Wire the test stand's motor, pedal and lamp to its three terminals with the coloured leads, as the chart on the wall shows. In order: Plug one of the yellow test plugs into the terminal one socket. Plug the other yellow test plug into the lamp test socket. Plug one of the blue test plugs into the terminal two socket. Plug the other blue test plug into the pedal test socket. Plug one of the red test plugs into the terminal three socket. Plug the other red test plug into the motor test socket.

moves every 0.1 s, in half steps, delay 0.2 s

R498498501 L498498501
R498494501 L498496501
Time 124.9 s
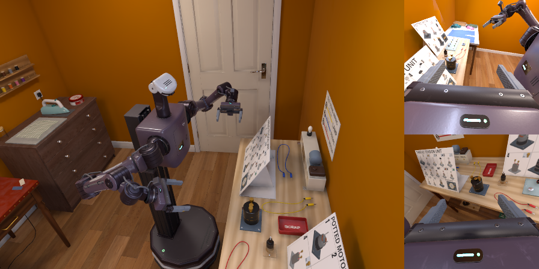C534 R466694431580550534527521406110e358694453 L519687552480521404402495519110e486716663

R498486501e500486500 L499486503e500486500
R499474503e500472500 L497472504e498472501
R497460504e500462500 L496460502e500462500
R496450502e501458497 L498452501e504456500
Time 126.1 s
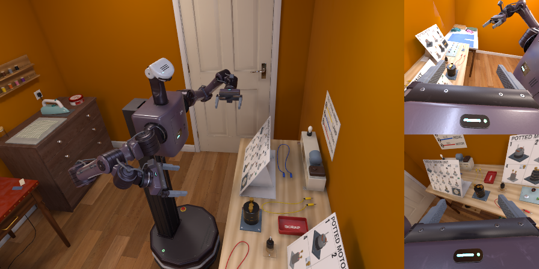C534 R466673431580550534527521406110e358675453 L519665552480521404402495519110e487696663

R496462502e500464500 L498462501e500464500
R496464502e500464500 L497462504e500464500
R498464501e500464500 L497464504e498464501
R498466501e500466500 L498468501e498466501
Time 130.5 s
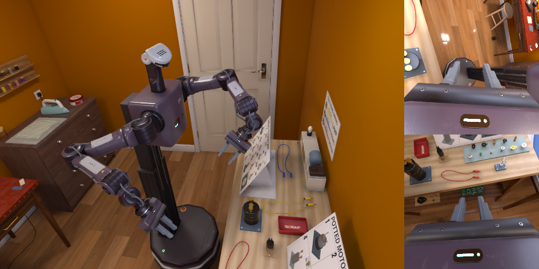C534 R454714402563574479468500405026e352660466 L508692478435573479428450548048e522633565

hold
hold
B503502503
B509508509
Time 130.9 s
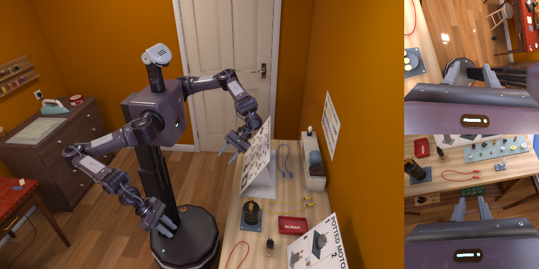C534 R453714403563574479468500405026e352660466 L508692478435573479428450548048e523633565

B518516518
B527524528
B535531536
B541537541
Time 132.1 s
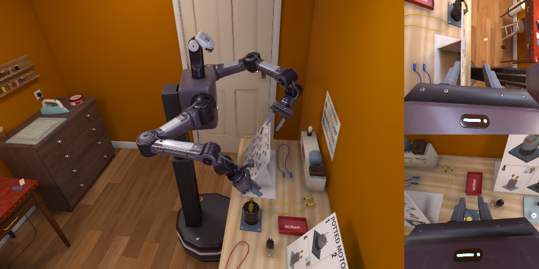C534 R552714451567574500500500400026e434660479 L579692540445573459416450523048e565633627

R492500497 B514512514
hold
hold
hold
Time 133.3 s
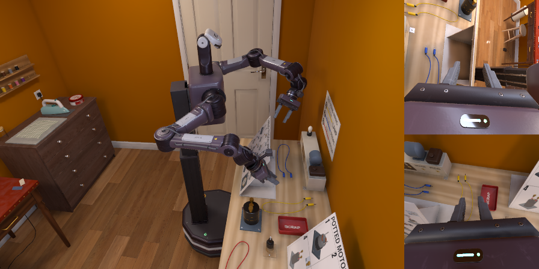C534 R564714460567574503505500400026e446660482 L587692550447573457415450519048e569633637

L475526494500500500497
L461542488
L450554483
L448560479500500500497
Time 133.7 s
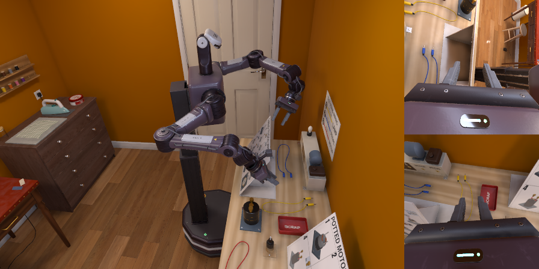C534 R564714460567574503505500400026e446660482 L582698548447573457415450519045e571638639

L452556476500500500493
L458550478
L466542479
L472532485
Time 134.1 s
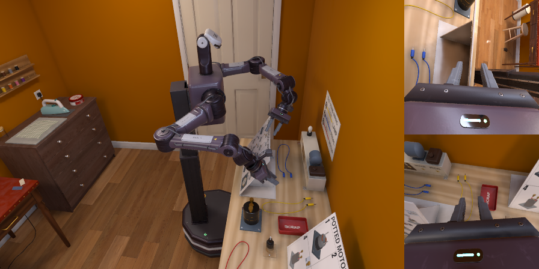C534 R564714460567574503505500400026e446660482 L573709543447573458416450519038e572646639

L479524488
L487512495
L494502501500500498497
hold
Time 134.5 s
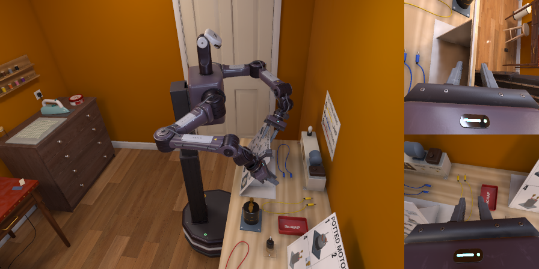C534 R564714460567574503505500400026e446660482 L568716539447573458416450519038e572651638

L498498502
L498498502500500500464
hold
hold
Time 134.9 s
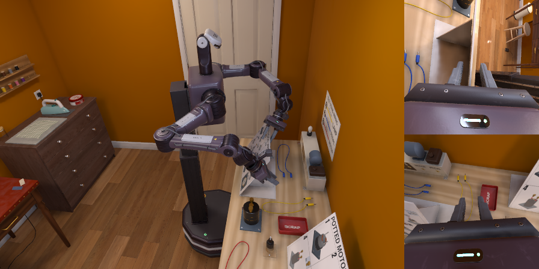C534 R564714460567574503505500400026e446660482 L568716539447574458415450519028e572651638

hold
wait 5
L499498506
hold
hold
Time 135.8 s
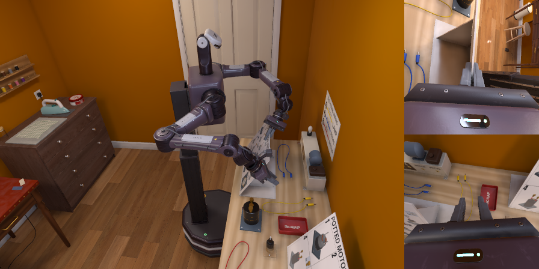C534 R564714460567574503505500400026e446660482 L568716539447574458415450519003e572651638

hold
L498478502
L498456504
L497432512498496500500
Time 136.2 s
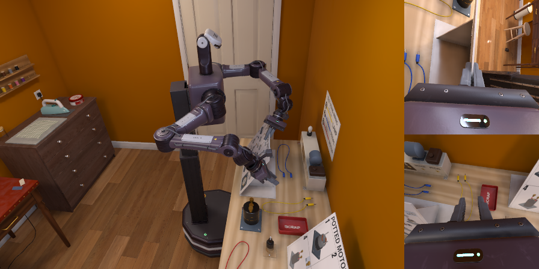C534 R564714460567574503505500400026e446660482 L568716540447574458415450519003e572651638

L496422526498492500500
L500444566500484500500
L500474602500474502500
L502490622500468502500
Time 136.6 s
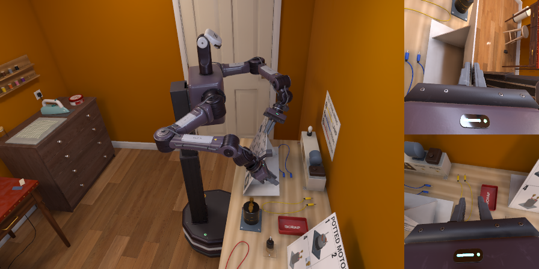C534 R564714460567574503505500400026e446660482 L568704542449574456415451517007e572646643

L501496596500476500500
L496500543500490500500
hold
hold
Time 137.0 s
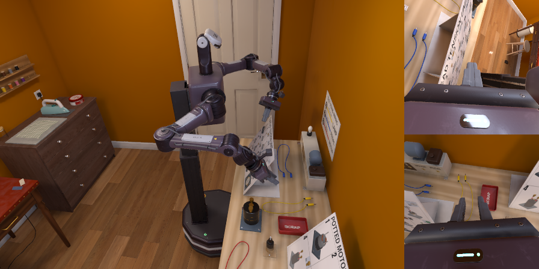C534 R564714461567574503505500400026e446660482 L569700565459573446413451499000e567651671

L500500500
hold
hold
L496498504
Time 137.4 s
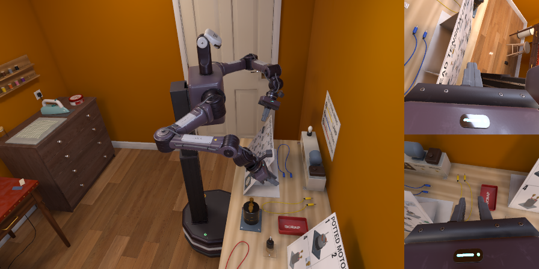C534 R564714459567574503505500400026e446660482 L569700564459574446413450498000e567651672

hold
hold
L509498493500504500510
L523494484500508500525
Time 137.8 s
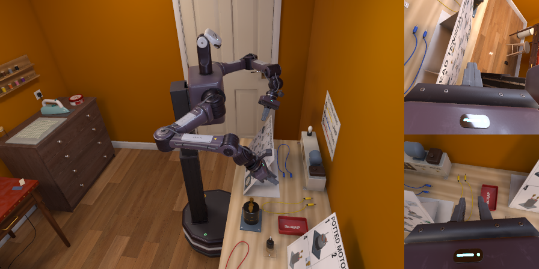C534 R564714460567574503505500400026e446660482 L569700565459574446413450498000e567651672

L538492472500512500500
L551492463500516500540
L555490461500518500529
L551490461500518500522
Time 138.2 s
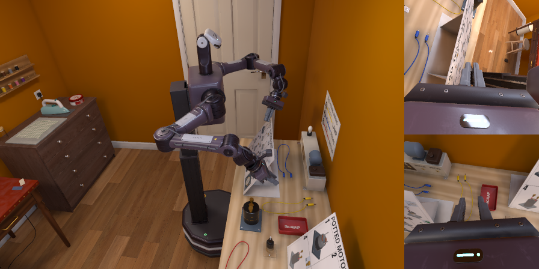C534 R564714460567574503505500400026e446660482 L574699561456573449413450503012e569648664

L538492472500514498500
L525492484500508498500
L510496497
L500498502
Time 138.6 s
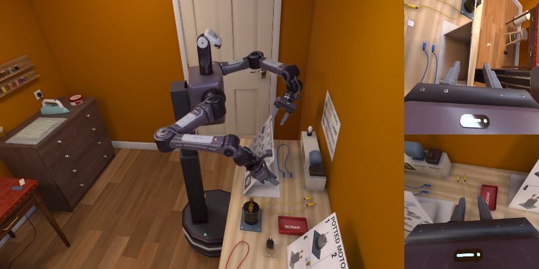C534 R564714460567574503505500400026e446660482 L586698552449573455415450515048e571639644

hold
R498498502
hold
hold
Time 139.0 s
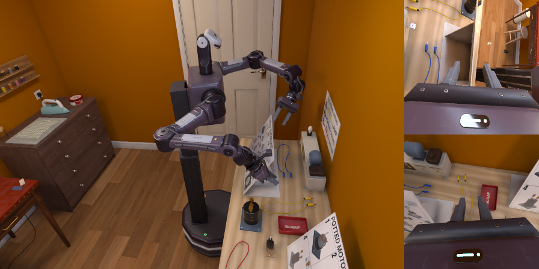C534 R564714460567574503505500400026e446660482 L587697552449573456415450516048e571637640

L496500500
hold
L496500502
hold
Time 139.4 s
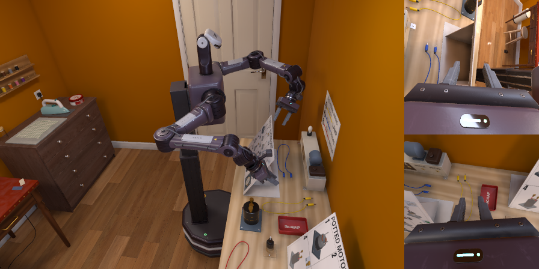C534 R564714460567574503505500400026e446660482 L587697551449574456415450516048e571637640

hold
L484514496
L469530489500500500495
L456546482
L452556476500500500491
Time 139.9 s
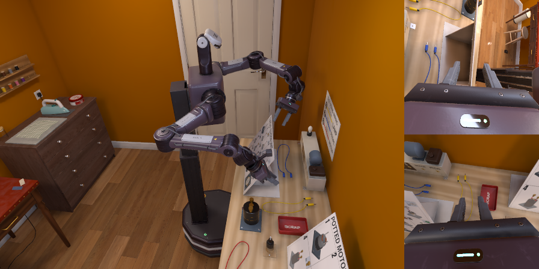C534 R564714460567574503505500400026e446660482 L586699551449574456415450515048e571639641

L453556474
L459548474498500500497
L468538477
L476530484
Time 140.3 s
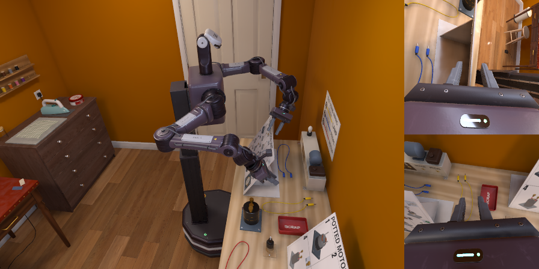C534 R564714460567574503505500400026e446660482 L576712544448573456415450516036e572650641

L487516493
L494504501
hold
L498498504500500498464
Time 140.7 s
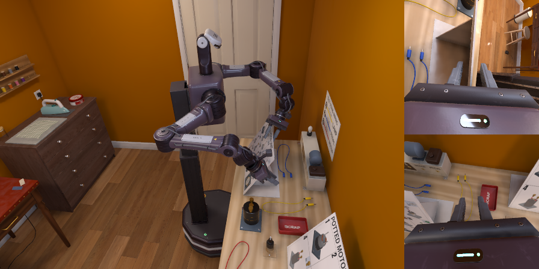C534 R564714460567574503505500400026e446660482 L572717541448573455415450516036e572653639

hold
L498498502500500500500
hold
hold
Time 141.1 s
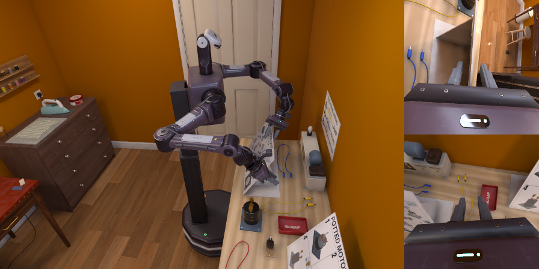C534 R564714460567574503505500400026e446660482 L572717541449574455415450516029e572653640

L496498502
hold
hold
hold
hold
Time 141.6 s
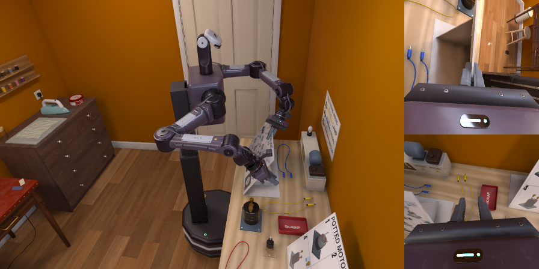C534 R564714460567574503505500400026e446660482 L572717541449573455415450516003e572653640

hold
L498498504
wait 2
L496496502
L496494502
L496478502
L496456504
L497434510500498500500
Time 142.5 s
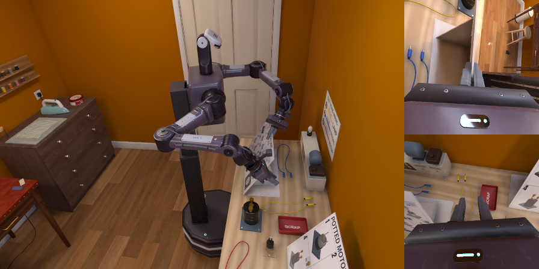C534 R564714460567574503505500400026e446660482 L572717541449574456415450516003e572653640

L498422524500494502500
L498442562498484502500
L498470601498474500500
L496488623498468502500
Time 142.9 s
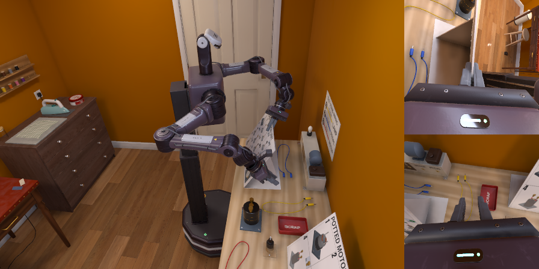C534 R564714460567574503505500400026e446660482 L572703545451574454414450512003e572647644

L496494625500468502500e455524637
L495498621500468502500e438512630
L495498619500468502500e423512624
L497498619500468502500
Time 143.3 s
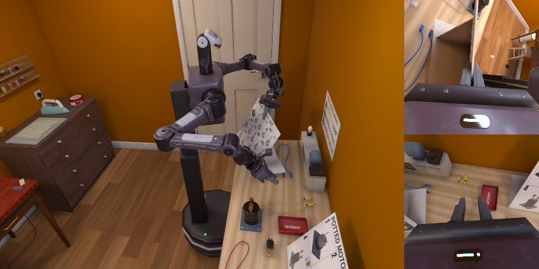C534 R564714461567574503505500400026e446660482 L572701572464574443413451491003e565652676

L500498623500468502500
L498498625500468502500
L498498627500468502500
L498498625500468502500
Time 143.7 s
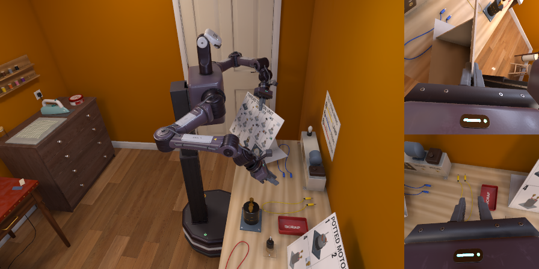C534 R564714460567574503505500400026e446660482 L572701598480574435419450469003e545655702

L498498623500468500500
L498500623500468500500
L500498625500466502500
L498498625500466502500
